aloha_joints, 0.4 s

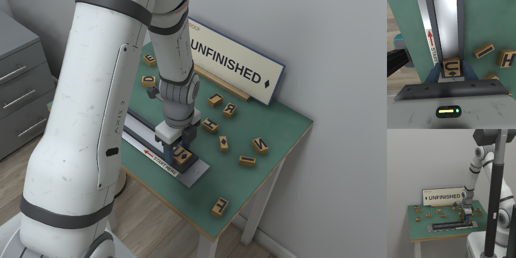R joints -21 35 127 0 18 -70, 442 149 31, 0 0 -100, 100 2 0, 54. Torso joints 569. Camera 36 -217 745, 52 41 -75, 66 -75 5
[-0.371, 0.611, 2.219, 0.002, 0.311, -1.222, 0.49, 0.569]

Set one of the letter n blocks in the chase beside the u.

[-0.314, 0.561, 2.180, 0.001, 0.400, -1.422, 0.49, 0.569]
